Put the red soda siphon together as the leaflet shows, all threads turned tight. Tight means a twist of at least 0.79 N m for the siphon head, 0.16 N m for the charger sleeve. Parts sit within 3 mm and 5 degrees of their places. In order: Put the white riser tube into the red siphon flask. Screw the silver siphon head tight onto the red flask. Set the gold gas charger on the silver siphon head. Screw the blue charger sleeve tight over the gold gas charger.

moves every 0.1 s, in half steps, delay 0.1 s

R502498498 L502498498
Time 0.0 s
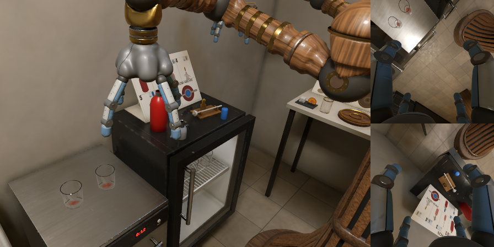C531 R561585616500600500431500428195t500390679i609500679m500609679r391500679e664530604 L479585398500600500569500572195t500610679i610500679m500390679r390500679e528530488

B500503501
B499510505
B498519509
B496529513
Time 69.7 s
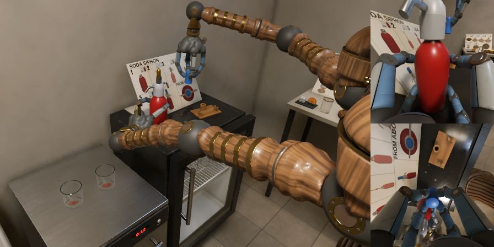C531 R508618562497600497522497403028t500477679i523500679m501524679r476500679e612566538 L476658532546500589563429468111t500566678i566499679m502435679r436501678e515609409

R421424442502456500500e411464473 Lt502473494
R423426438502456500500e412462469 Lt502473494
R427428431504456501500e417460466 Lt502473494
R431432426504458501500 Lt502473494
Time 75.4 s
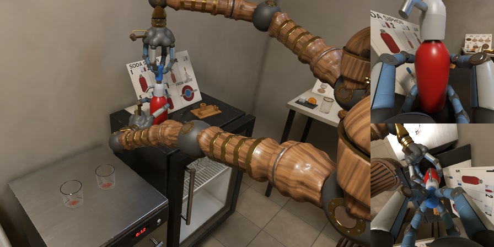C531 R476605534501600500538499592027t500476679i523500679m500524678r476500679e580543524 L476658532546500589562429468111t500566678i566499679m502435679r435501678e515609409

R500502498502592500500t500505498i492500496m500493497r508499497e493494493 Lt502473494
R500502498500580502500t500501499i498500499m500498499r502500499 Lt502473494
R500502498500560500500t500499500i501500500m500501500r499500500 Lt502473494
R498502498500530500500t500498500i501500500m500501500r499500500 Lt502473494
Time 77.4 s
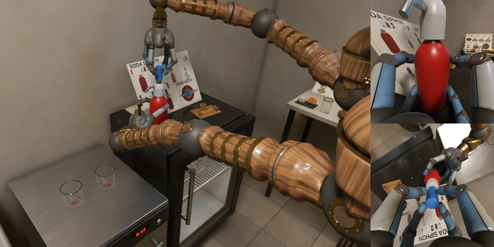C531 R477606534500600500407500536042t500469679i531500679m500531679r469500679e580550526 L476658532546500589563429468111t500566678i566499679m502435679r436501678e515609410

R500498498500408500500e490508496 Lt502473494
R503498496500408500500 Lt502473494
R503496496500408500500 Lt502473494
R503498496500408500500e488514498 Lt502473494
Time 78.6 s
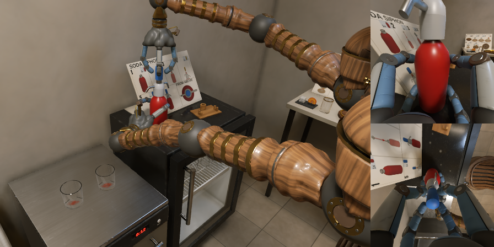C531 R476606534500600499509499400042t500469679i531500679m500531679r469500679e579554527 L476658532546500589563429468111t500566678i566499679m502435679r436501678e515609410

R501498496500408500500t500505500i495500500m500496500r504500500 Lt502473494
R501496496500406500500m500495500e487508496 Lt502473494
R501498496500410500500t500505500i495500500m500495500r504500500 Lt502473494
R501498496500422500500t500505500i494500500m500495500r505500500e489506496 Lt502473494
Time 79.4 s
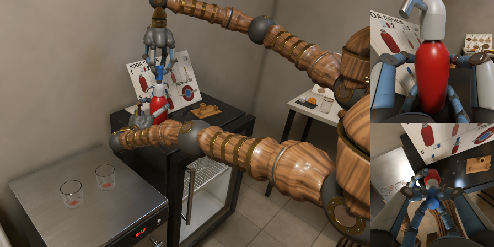C531 R476606534500600500595500468030t500477680i524500680m499526680r474500679e579556527 L476658532546500589563429468111t500566678i566499679m502435679r435501678e515609409

Rt500507496i488499494m501486494r511500495 Lt502473494
R503498496502506500500r510500495 Lt502473494
R503498496502526500500t500506497i491499495m501490495r508501496 Lt502473494
R501498496500548500500i491500495r509501496e493498495 Lt502473494
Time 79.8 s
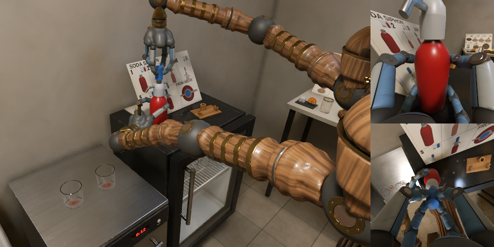C531 R476606534500600500593500464028t500477679i523499679m500525679r475500679e579556527 L476658532546500589563429468111t500566678i566499679m502435679r435501678e515609409

R500498498500570500500 Lt502473494
R502496498500584500500t500507496i489501494m499489495r509500495e495496495 Lt502473494
R503498496500590502500t500508496i488501494m499487494r510499495 Lt502473494
R503498496502590500500i487501494r511499495 Lt502473494
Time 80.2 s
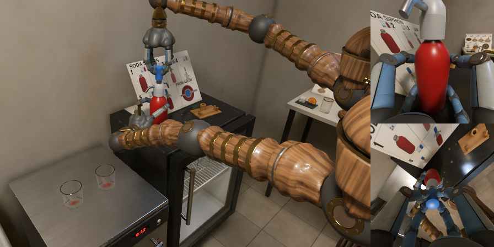C531 R476606534500600500561500421028t500478678i524499679m500525679r476501678e579555527 L476658532546500589563429468111t500566678i566500679m502435679r436501678e515609410

R501496496500590500500m498487494e493496495 Lt502473494
R501496496500590500500r511499495 Lt502473494
R501496496500590500500 Lt502473494
R501498496500590500500e493496495 Lt502473494
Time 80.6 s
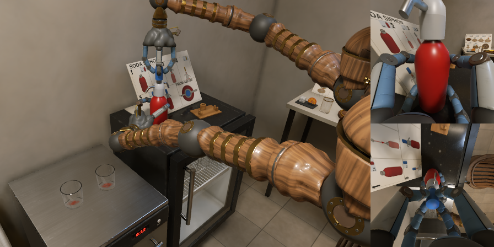C531 R477606534500600500497500400028t500478679i524500679m500525679r476500678e580554527 L476658532546500589563429468111t500566678i566500679m502435679r436501678e515609410

R501498496500590500500 Lt502473494r536478488
R501496496500590500500 Lt502473494
R501498496500592500500e489502496 Lt502473494
R501498496500592500500 Lt502473494
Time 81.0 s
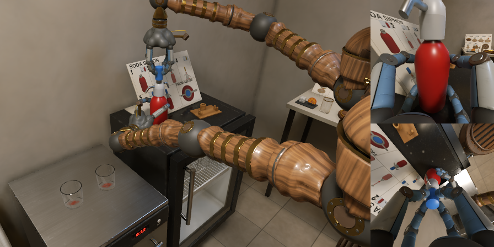C531 R477606534500600500434500425028t500478679i524499679m500525679r476500678e580553527 L476658532546500589562429468111t500566678i566499679m502435679r435501678e515609410

R501498496502590500500i487502494m497487494r511499495e493494495 Lt502473494
R501498496500590500500 Lt502473494
R499498496500590500500e489498494 Lt502473494
R498498498500590500500 Lt502473494
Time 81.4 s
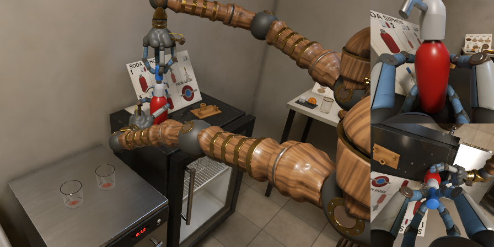C531 R477606534500600500401500484028t500477679i523500679m499525679r476500678e580552526 L476658532546500589562429468111t500566678i566499679m502435679r435501678e515609410

R500498498500590500500e493496495 Lt502473494
R501498496500590500500 Lt502473494
R500498498502590500500e493494495 Lt502473494
R500498498502590502500 Lt502473494
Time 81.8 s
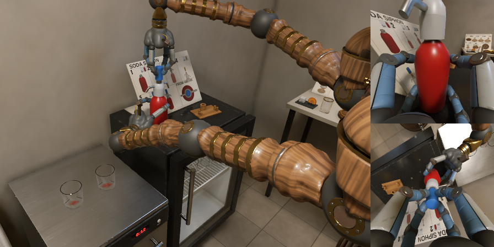C531 R477606533501600500413501550028t500477679i523500679m499525679r476499679e580550526 L476658532546500589562429468111t500566678i566499679m502435679r435501678e515609410

R500498498500590502500e492498497 Lt502473494
R500498498500592500500 Lt502473494
R500498498500592500500e493492493 Lt502473494
R500498498500590500500m499488495r512500494 Lt502473494
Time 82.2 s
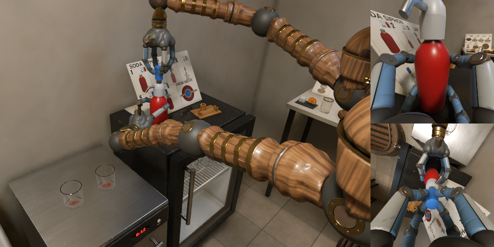C531 R476606534500600500457500590028t500477679i523500679m499525679r476499679e580548526 L476658532546500589562429468111t500566678i566499679m502435679r435501678e515609410

R500498498500590500500 Lt502473494
R500498498500590502500e492496497 Lt502473494
R500498498502590502500 Lt502473494
R500498498502590500500e493490493 Lt502473494
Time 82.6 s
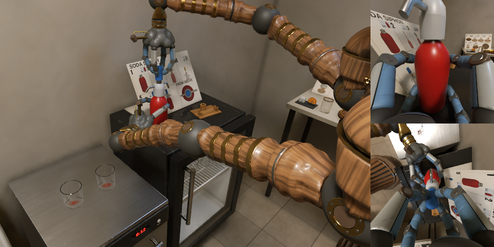C531 R476606534500600500532500595028t500477679i523500679m499525679r475499679e580546525 L476658532546500589562429468111t500566678i566499679m502435679r435501678e515609410

R500498498500590500500 Lt502473494
R500498498500588500500t500506497i492501496m500491496r509500496 Lt502473494
R500498498500574500500t500502499i498500499m500497499r503500499e489498494 Lt502473494
R500498498500554500500t500499500i501500500m500501500r499500500 Lt502473494
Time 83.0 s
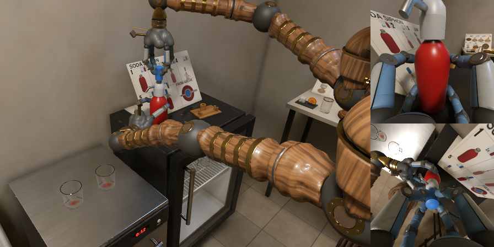C531 R476606534501600500584500555028t500477679i523500679m499525679r475499679e580543524 L476658532546500589563429468111t500566678i566500679m502435679r435501678e515609410

R500498498502528502500t500498500i501500500m500501500r499500500 Lt502473494
R500498498502502502500t500498500i502500500m500502500r498500500 Lt502473494
R501498496500476500500t500497500i503500500m500502500 Lt502473494
R501498496500452500500t500494500i507500500m500506499r495499499e488510498 Lt502473494
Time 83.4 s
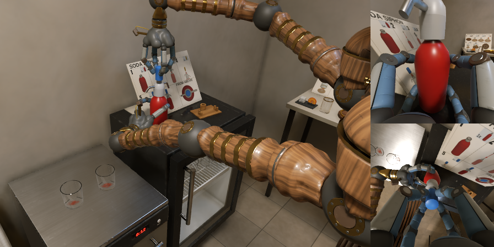C531 R476606534500600500591500542033t500475679i525500679m499527680r472500679e581542524 L476658532546500589563429468111t500566678i566499679m502435679r435501678e515609410

R501498496500430500500m501504499r495500499 Lt502473494
R503498496500416500500r496500500e490516500 Lt502473494
R503500496500410500500r499501500 Lt502473494
R503498496500410500500e488516500 Lt502473494
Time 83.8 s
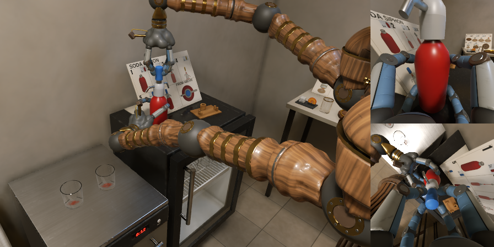C531 R476606534500600500555500583042t500469679i531500679m499532679r468500679e580544525 L476658532546500589563429468111t500566678i566499679m502435679r435501678e515609410

R503498496500410500500 Lt502473494
R501498496500410500500r501500500 Lt502473494
R501498496500410500500e486516498 Lt502473494
R501498496502410500500 Lt502473494
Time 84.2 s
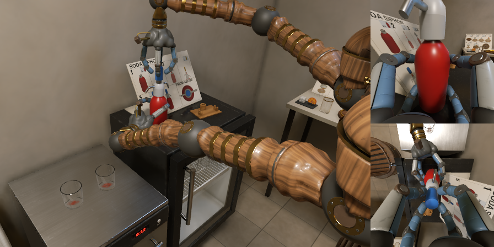C531 R476606534500600500498500600042t500469679i531500679m500532679r468500679e580547526 L476658532546500589563429468111t500566678i566499679m502435679r435501678e515609409

R503496496502410500500e486510498 Lt502473494
R503498496500410498500 Lt502473494
R503498496500410500500e488512498 Lt502473494
R501500496500410500500 Lt502473494
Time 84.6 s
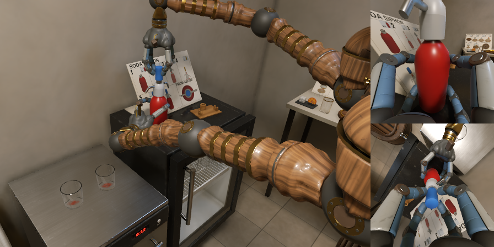C531 R476606534500600500429500570043t500469679i531500679m500532679r469500679e580549526 L476658532546500589563429468111t500566678i566499679m502435679r435501678e515609410

R502498498500410500500 Lt502473494
R502498498500410500500e488512498 Lt502473494
R501498496500410500500 Lt502473494
R501498496502410500500e489506496 Lt502473494
